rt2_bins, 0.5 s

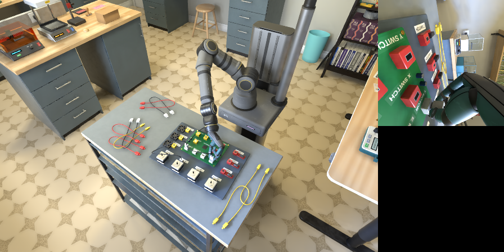R 497 82 900, 62 1 -78, 12 99 11, 5, tips 12 27 104, 13 51 105, 6 37 52. Base. Camera 1006 405 1758, -51 -45 -73, -62 78 -5

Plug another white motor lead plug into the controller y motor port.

0 128 127 127 128 128 129 255 128 127 129 128 129 129 128 128 128 128 128 128
